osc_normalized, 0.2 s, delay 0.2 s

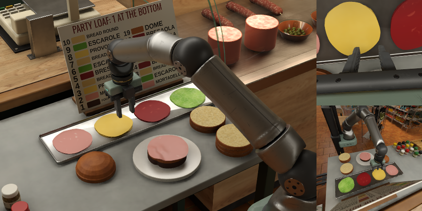R 175 -629 69, -4 0 -100, -100 1 4, 36. Camera 820 605 1070, -43 -69 -58, -84 53 -1

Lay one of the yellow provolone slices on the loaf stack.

[-0.001, -0.010, -0.003, 0.009, -0.009, 0.006, 0.35]
